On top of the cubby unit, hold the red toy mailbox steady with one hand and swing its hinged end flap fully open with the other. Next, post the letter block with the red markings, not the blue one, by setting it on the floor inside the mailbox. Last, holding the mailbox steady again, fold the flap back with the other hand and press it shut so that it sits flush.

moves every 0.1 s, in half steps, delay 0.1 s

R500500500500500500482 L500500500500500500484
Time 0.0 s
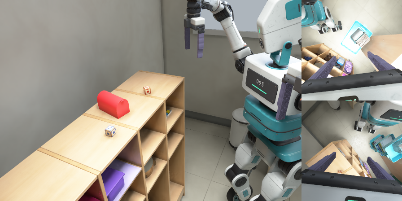C531 R544607536500600500530500405128e589571588 L591607375500600500530500405128e627565436

R501502497500506500500 L488498500499506503500
R503504494501514497500e486506499 L470496501499514505500e484506500
R505508488501522495500e476512498 L452496501495524507500e470514504
R504514484500530493500e472514496 L435494496490530511500e464516505
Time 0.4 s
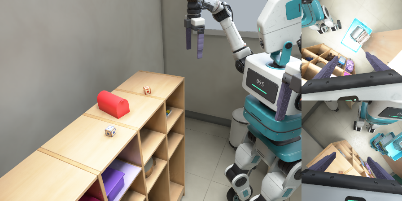C531 R545608535501600500523500403118e588571588 L587606375497600499522500403112e625566436

R505514481502534492500e471514494 L431494494487534510500e464518505
R508512482501536490500 L434496490485534511500e473514502
R508514479499538491500e487506494 L435500487484534509500e482510501
R507514477498538492500e482508497 L438500485482534506500e486508499
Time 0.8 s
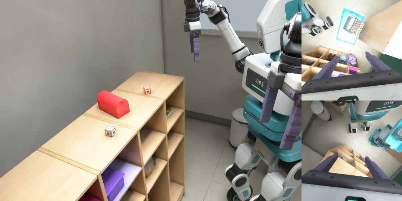C531 R546611531508600500496500400110e583574586 L572606373488599491497491400112e618569437

R505512476498536492500 L438500485480532505500e481510504
R503512473498536492500 L440500484480532505500e475514508
R501512469498536492500e489504490 L442502481479532503500
R500512468498536492500e481512495 L442502481479530503500
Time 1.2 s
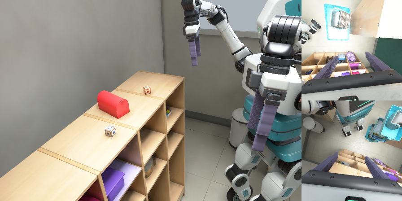C531 R547614526513599496468500405110e581574584 L558606370482596480473476407112e613572437

R497512467496536493500e487508494 L441502482476530502500
R496512465494536494500e495500491 L443502482475530501500
R495512464494538494500e491504493 L445502481476528498500
R493510460493538492500e483510494 L446500478476528498500
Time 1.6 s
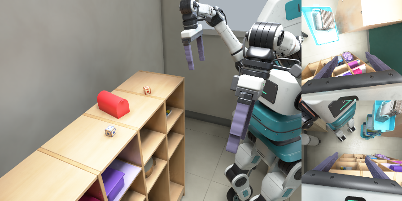C531 R546617517516598488439500421110e577576582 L544606365475591467450458424112e608576437

R488510460493536492500 L444504480473528497500
R487510461494536494500 L443502482473528497500
R484510461493536495500 L444500484475528496500
R481510460494536497500e486510499 L445500481473526497500
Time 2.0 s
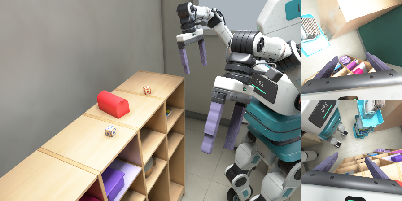C531 R543619508516596478419501441110e575577580 L531607361469584455434447446112e604580437

R477510460494536497500 L443500482472526496500
R473510462491538496500 L443498485472526496500
R471508462491538496500 L446498483472524496500
R470508460492536498500e487510494 L446498483471524494500
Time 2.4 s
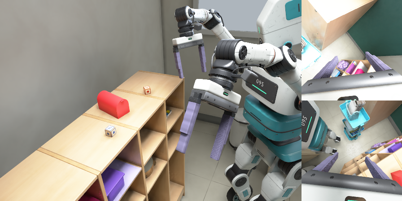C531 R538621500512595470407501463110e573578579 L520607358463576446425442469112e601582438

R465508460493536500500 L443498485471524494500
R461508465491536501500 L442498488471524494500
R460508468491536501500 L445496488469524495500
R460508470491538501500 L445494488469522495500
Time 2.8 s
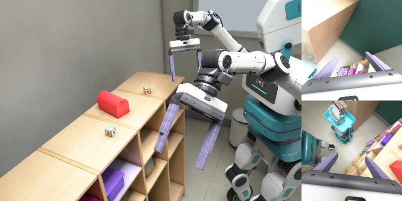C531 R530623492504593462400500490110e571579577 L508606355456565438419442497112e596588437

R456506472491538501500 L443494489469522495500
R454506473491536501500e491506496 L443496489469522495500
R452506477490536503500 L445494493469520495500
R448506482490536503500 L446492495467520496500
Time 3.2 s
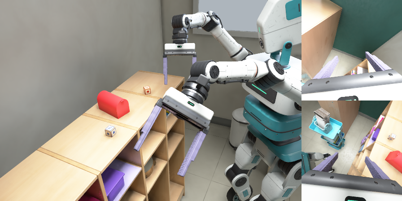C531 R521624486492590457402501519110e570579574 L496605353448552432418448524112e592593436

R447506485492536502500 L449492495467520496500
R447506485493538504500e494506490 L449494495466518494500
R447506489491538505500 L450494497466518494500
R446504495491536505500e493504492 L451492499466518494500
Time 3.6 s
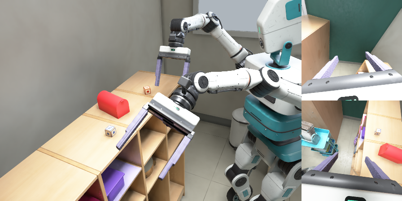C531 R507626482476587456413501549110e568580571 L483604352439535429421464550112e588601434

R446502499494536506500e494502490 L456490500466518497500
R447504501494538506500e496500486 L457492502466516497500
R447506505494538506500e497502488 L458492504465514495500
R448504510495536507500e496504489 L461492504465514495500
